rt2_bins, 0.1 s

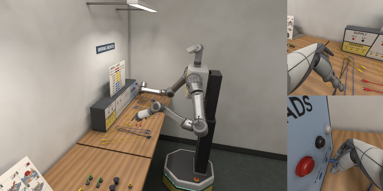R 755 -424 54, 56 10 -82, -7 -98 -17, 0, tips 18 38 122, 19 61 124, 7 48 68, -11 47 61. L 486 395 184, 34 -49 -80, -82 -57 0, 73, tips 9 10 133, 17 -112 134, 7 -47 81, -10 -44 71. Base. Camera 133 1687 932, 22 -90 -37, -97 -25 2

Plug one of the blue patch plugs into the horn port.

0 128 128 128 128 128 128 254 128 128 128 128 128 128 128 128 128 128 128 128 128 128 128 128 128 128 74 128 128 128 128 128 128 128 128 128 128 128 128 128 128 128
